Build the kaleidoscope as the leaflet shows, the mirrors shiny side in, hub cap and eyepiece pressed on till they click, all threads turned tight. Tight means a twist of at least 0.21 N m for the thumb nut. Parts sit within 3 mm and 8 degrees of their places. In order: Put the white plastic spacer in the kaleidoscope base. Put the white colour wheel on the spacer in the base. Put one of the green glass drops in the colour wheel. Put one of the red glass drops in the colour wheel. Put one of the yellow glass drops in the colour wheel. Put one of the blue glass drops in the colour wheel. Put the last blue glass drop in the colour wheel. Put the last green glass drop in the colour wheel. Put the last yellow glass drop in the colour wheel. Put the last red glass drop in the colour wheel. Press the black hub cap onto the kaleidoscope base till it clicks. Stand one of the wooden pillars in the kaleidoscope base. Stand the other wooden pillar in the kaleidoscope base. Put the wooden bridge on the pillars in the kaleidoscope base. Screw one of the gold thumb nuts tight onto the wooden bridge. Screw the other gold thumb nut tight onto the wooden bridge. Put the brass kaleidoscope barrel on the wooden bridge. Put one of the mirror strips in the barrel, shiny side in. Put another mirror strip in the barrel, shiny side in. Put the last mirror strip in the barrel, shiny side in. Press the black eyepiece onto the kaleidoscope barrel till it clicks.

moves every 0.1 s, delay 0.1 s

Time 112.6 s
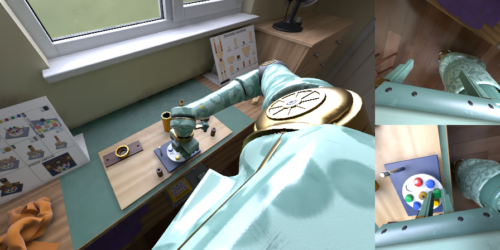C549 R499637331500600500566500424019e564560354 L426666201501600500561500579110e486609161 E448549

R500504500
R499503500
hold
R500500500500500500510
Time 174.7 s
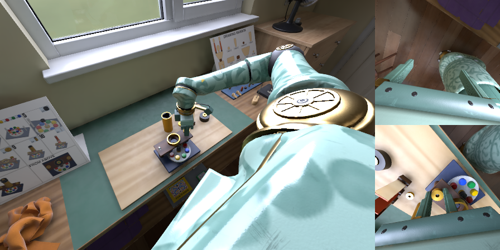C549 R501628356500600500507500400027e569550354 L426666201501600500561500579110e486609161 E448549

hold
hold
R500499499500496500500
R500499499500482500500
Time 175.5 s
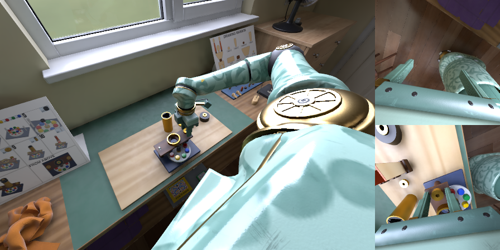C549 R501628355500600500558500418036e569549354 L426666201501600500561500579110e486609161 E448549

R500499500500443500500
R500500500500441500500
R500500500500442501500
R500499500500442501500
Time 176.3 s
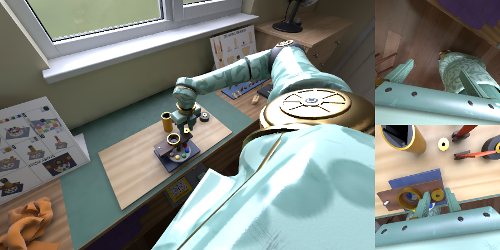C549 R501628355500600500565500576036e569547355 L426666201501600500561500579110e486609161 E448549

R500499500500441500500
R500499500500442500500
R500499500500442500500
R500500500500442500500
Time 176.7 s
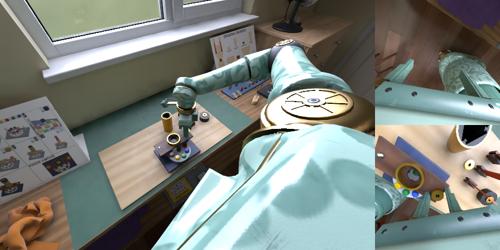C549 R501628356500600500495500600036e568547355 L426666201501600500561500579110e486609161 E448549

R500500500500442500500e499496501
R500500500500442500500
R500499500500442500500
R500500500500442500500
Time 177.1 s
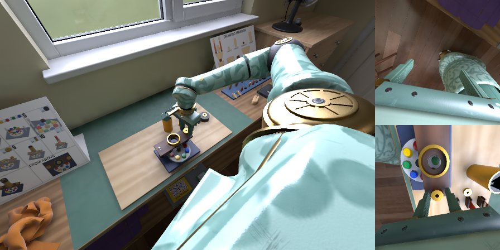C549 R501629356500600500421500561036e568546355 L426666201501600500561500579110e486609161 E448549

R500500500500442500500
R500499500500441500500
R500499500500445500500
R500500499500455500500e499497501
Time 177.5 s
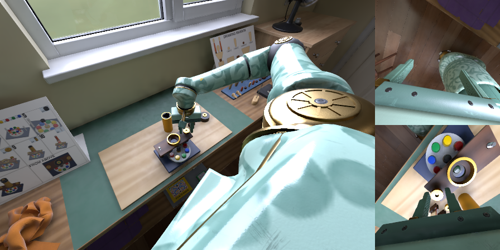C549 R501628356500600500402500480036e567545355 L426666201501600500561500579110e486609161 E448549

R500500499500468500484
R500499500500483500500
hold
hold
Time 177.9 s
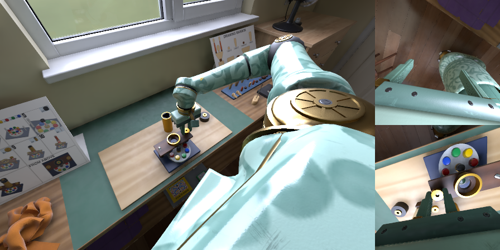C549 R501628356500600500418500443025e567544355 L426666201501600500561500579110e486609161 E448549

R500499500500504500492
R500499500500518500500
R500499500500533500500
R500499500500546500500
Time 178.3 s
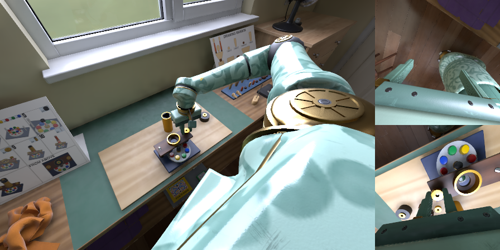C549 R501628356500600500409500459025e567545356 L426666201501600500561500579110e486609161 E448549

R500500499500554500500
R500500499500557500500
R500500499500557500500e500500500
R500500499500558500500
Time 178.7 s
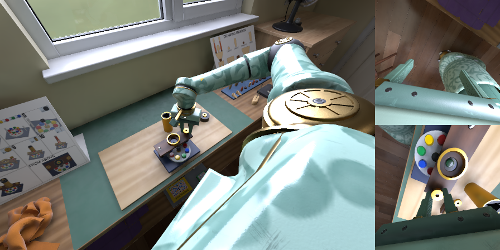C549 R501629356500600500407500536025e568546355 L426666201501600500561500579110e486609161 E448549

R500500499500558500500
R500500499500558500500
R499500499500558500500
R499500499500558500500
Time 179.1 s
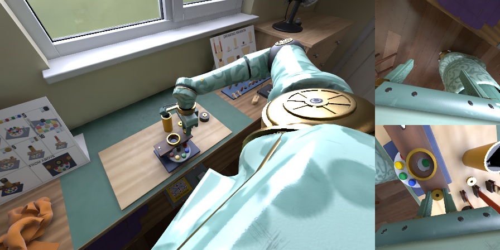C549 R501629356501600500477500597025e568547355 L426666201501600500561500579110e486609161 E448549

R499500500500558501500
R499500500500558501500e501499500
R499500500500558500500
R499500500500558500500
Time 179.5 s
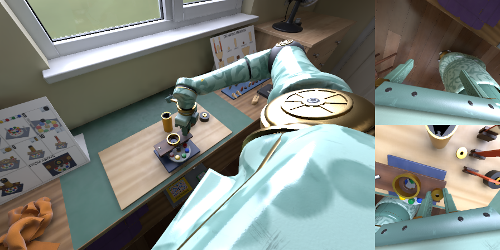C549 R501629355500600500550500587025e568547355 L426666201501600500561500579110e486609161 E448549

R499500500500558501500
R499500500500558501500
R499500500500558500500
R499500500500558500500
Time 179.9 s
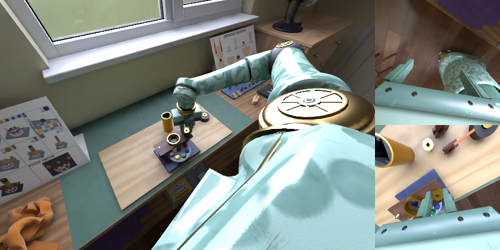C549 R501629355500600500600500508025e569548355 L426666201501600500561500579110e486609161 E448549

R499500500500558501500
R500500500500557500500
R500500500500558500500e500500500
R500500500500558501500
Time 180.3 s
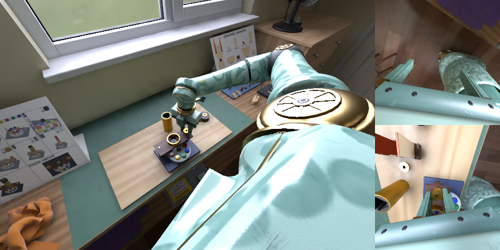C549 R501629355500600500571500430025e569549354 L426666201501600500561500579110e486609161 E448549

R500500500500556500500
R500500500500545500500
R500500500500532500500
R500500500500517500500
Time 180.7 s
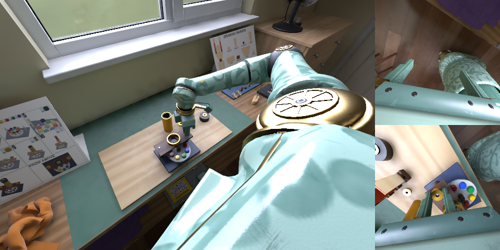C549 R501629355500600500517500401025e569550354 L426666201501600500561500579110e486609161 E448549

hold
hold
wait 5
R500501500500500500510
hold
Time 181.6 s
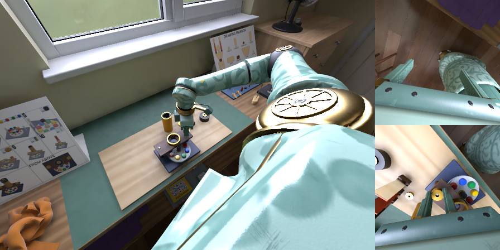C549 R501629356500600500507500400025e569550354 L426666201501600500561500579110e486609161 E448549

hold
hold
R500499500500496500500
R500499500500483500500
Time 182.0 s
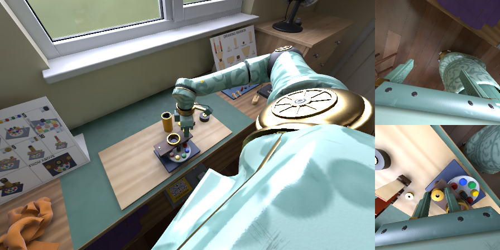C549 R501629356501600500507500400035e569551354 L426666201501600500561500579110e486609161 E448549

R500499499500468500500
R501500499500454500500
R501500500500446500500
R500499500500442500500e499493502
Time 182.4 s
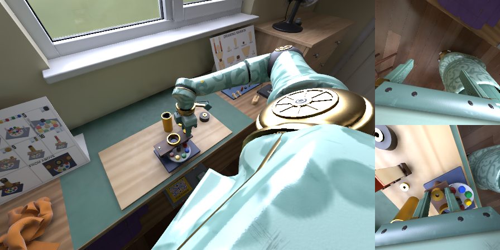C549 R501629355500600500548500412035e569550354 L426666201501600500561500579110e486609161 E448549

R500499500500441500500
R500499500500442501500
R501500499500442500500
R500500499500442500500
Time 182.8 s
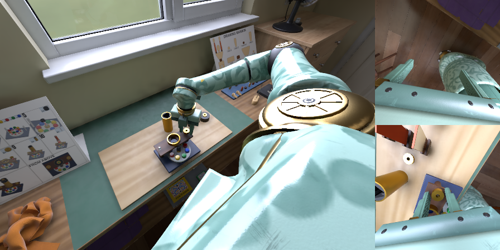C549 R501629355500600500598500479035e569548355 L426666201501600500561500579110e486609161 E448549

R500500500500441500500
R500500500500441500500
R501499500500442500500
R500499500500442501500
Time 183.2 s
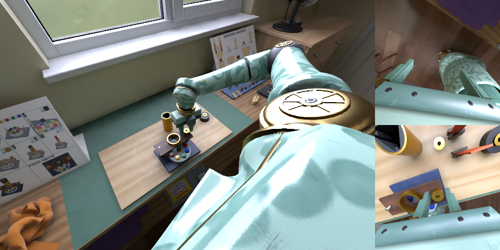C549 R501629355500600500579500561035e568548355 L426666201501600500561500579110e486609161 E448549

R500500500500442501500
R500500500501442500500
R500499500501442500500
R500499500500442500500e499496501
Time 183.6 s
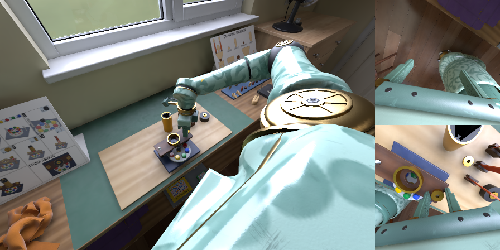C549 R501629355500600500505500600035e568547355 L426666201501600500561500579110e486609161 E448549

R501500500500442500500
R500500500500442500500
R500500500500441500500
R499499500500441500500
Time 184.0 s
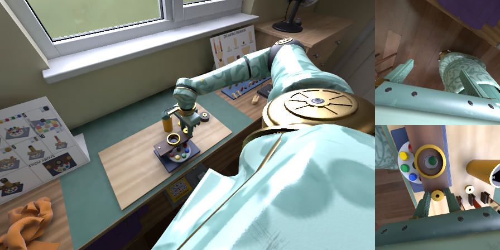C549 R501629356500600500428500570035e568546355 L426666201501600500561500579110e486609161 E448549

R500499500500442500500
R500499500500442500500e496494502
R500500500500445500500
R500500500500455500500
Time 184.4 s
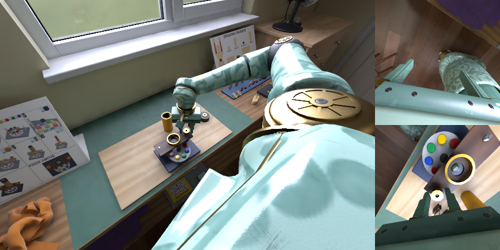C549 R501629356500600500400500490035e567545356 L426666201501600500561500579110e486609161 E448549

R500500499500468500485
R500499500501484500500
R500499500500495500500
hold
